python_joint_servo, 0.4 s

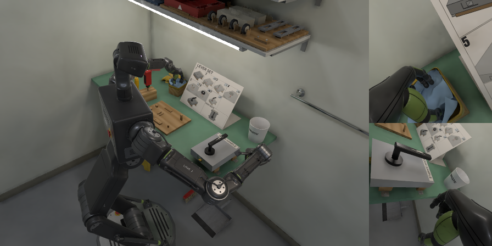R joints 56 52 -53 79 95 -69 -48, 538 -279 121, 1 0 -100, 44 90 0, 40, tips 15 9 125, 15 85 125, 6 44 74, -10 40 66, -21 39 59. L joints 77 61 -96 42 94 -36 9, 565 636 81, 0 -1 -100, -90 -44 0, 54, tips 15 -12 124, 24 -81 125, 6 -82 125, -10 -40 66, -21 -40 59. Torso joints 464. Base. Camera -188 -988 1147, 35 69 -63, 90 -42 4
right.servo_j([0.983, 0.913, -0.918, 1.387, 1.661, -1.197, -0.842])
right.gripper.move(0.040)
right.move_thumb(0.015, 0.009, 0.125)
right.move_index(0.015, 0.085, 0.125)
right.move_middle(0.006, 0.044, 0.074)
right.move_ring(-0.010, 0.040, 0.066)
right.move_little(-0.021, 0.039, 0.059)
left.servo_j([1.335, 1.069, -1.681, 0.730, 1.648, -0.632, 0.156])
left.gripper.move(0.054)
left.move_thumb(0.015, -0.012, 0.124)
left.move_index(0.024, -0.081, 0.125)
left.move_middle(0.006, -0.082, 0.125)
left.move_ring(-0.010, -0.040, 0.066)
left.move_little(-0.021, -0.040, 0.059)
torso.move(0.464)
base.move(0.000, 0.000, 0.000)

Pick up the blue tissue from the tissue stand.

right.servo_j([0.983, 0.912, -0.918, 1.386, 1.661, -1.197, -0.843])
right.gripper.move(0.041)
right.move_thumb(0.015, 0.008, 0.125)
left.servo_j([1.325, 1.062, -1.676, 0.719, 1.654, -0.625, 0.149])
left.gripper.move(0.052)
left.move_thumb(0.015, -0.015, 0.124)
left.move_index(0.024, -0.079, 0.125)
left.move_middle(0.006, -0.079, 0.125)
left.move_ring(-0.010, -0.040, 0.065)
left.move_little(-0.022, -0.040, 0.058)
